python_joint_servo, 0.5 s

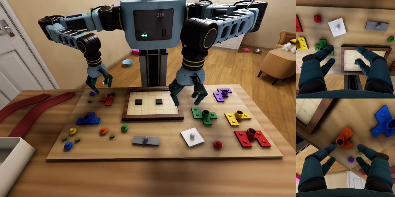R joints 79 78 -84 135 -94 93 -79, 332 -275 116, -6 -6 -100, 72 -70 0, 51, tips 19 -32 131, 19 35 131, -19 36 131, -19 -35 131. L joints 98 26 -93 81 -82 92 -34, 523 100 189, -2 0 -100, 2 -100 0, 52, tips 19 33 131, 19 -36 132, -19 -36 132, -19 36 132. Torso joints 676. Base. Camera 881 -23 522, -74 -3 -67, 0 100 -4
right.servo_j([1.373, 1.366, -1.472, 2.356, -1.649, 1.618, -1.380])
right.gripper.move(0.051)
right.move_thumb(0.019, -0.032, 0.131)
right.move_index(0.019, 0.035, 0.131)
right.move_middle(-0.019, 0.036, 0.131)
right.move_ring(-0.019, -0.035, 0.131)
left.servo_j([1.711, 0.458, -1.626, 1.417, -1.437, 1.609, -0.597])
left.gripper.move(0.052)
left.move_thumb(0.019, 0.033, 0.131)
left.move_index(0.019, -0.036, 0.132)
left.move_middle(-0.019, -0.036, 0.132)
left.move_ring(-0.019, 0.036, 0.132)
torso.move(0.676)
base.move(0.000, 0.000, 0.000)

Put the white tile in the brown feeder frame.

right.servo_j([1.307, 1.364, -1.522, 2.389, -1.733, 1.584, -1.338])
right.gripper.move(0.037)
right.move_thumb(0.019, -0.027, 0.131)
right.move_index(0.019, 0.029, 0.132)
right.move_middle(-0.019, 0.029, 0.132)
right.move_ring(-0.019, -0.029, 0.132)
left.servo_j([1.606, 0.479, -1.672, 1.351, -1.501, 1.506, -0.663])
left.gripper.move(0.027)
left.move_thumb(0.019, 0.020, 0.130)
left.move_index(0.019, -0.023, 0.131)
left.move_middle(-0.019, -0.023, 0.131)
left.move_ring(-0.019, 0.023, 0.131)
